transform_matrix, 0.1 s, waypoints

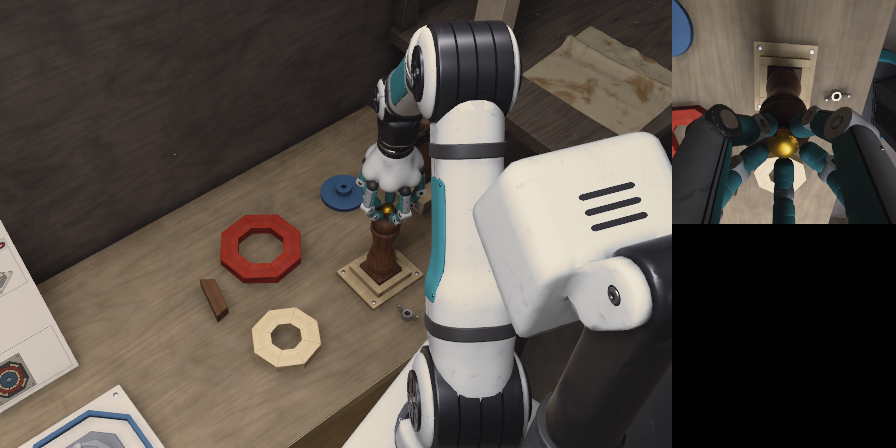R 402 -384 207, 0 0 -100, -43 90 0, 28, tips 0 -22 147, 21 -7 147, 13 18 146, -13 18 146, -21 -7 146. Base. Camera -62 455 1311, 36 -52 -77, -80 -59 3
matrix: -0.903 -0.431 0.000 0.402 -0.431 0.903 0.000 -0.384 0.000 0.000 -1.000 0.207; gripper: 0.028; thumb: 0.000 -0.022 0.147; index: 0.021 -0.007 0.147; middle: 0.013 0.018 0.146; ring: -0.013 0.018 0.146; little: -0.021 -0.007 0.146
base: 0.000 0.000 0.000

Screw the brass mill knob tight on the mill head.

matrix: -0.870 -0.492 -0.001 0.402 -0.492 0.870 0.002 -0.385 0.000 0.002 -1.000 0.207; index: 0.020 -0.007 0.146; ring: -0.014 0.018 0.146; little: -0.020 -0.007 0.146
base: 0.000 0.001 0.000
